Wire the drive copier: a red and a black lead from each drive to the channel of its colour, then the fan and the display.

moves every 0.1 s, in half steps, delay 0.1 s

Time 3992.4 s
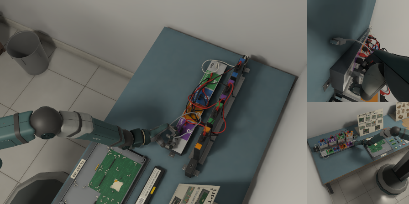C563 R499844374578549461546497589004t518533607i518559608m507545565e399743356

Ri500496499
R502502499t501504498
Ri501495498
R500502500t501505498i501494497m500500499
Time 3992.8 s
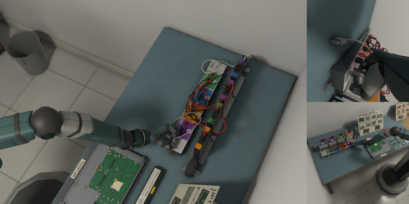C563 R499844374578549461546497588004t517533606i518560609m507545565e399743356

Rt501506497i501493497
Rt501507497m500500498
Ri501492497
Rt501508496i501492496
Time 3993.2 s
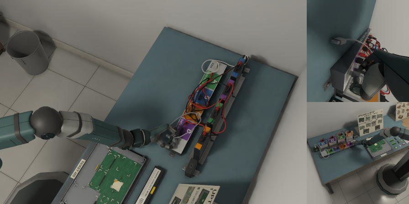C563 R499844374578549461546497588004t518533606i518559608m507545563e399743356

hold
R500500500
R500496500
R500494500
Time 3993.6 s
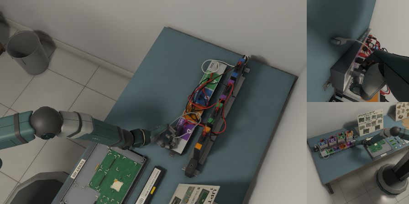C563 R499844374578549461546497589004t518533606i518559608m507545563e399743356

R500492500t501505497i501494497
Rt501504498i501496498
Rm500500501
hold
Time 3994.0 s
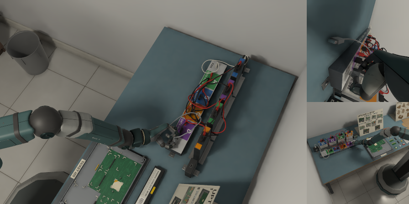C563 R499843374578549461546497589004t518533606i518559608m507545563e399742356

Rm500500502
hold
R502498499502502506500
R502498499501502512500
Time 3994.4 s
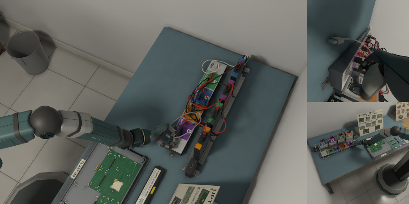C563 R499843374577551461547497588004t518533606i518559609m507545565e399741356

R502496499501502512500
R502498499502502509500
hold
R500502500500500503500
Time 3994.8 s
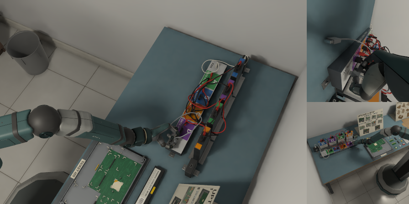C563 R500843373573556460548499588004t518533606i518559609m507545565e398740355

R500504500
hold
hold
hold
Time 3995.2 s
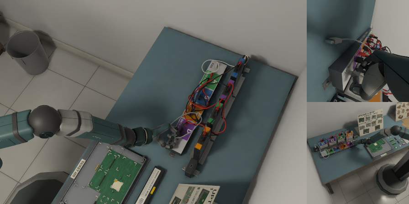C563 R500844373573556460548500588004t518533606i518559609m507545565e399740355

R498502501
hold
R501504502
hold
hold
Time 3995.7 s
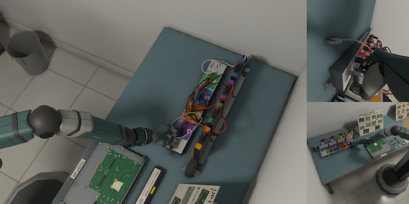C563 R500844373573556460548500588004t518533606i518559608m507545565e399741355

R502502499
R501502502
hold
R498502501i501495498
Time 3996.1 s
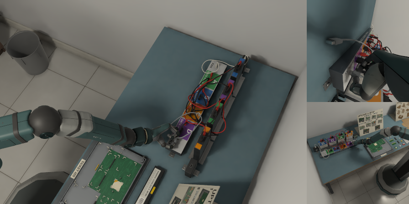C563 R500844374573556461548500588004t518533606i518560608m507545565e399741355

R499502498t500505498i501494497m500500499
R499502498t500506498i501493497
R499502496m500500498
R500502497t501507497i501492496
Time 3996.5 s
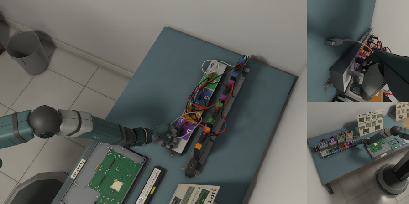C563 R499844373573556460548500588004t517533606i518559608m507545564e399741355

R502502499
hold
hold
R500502500
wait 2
R502504499t501510496i502490495
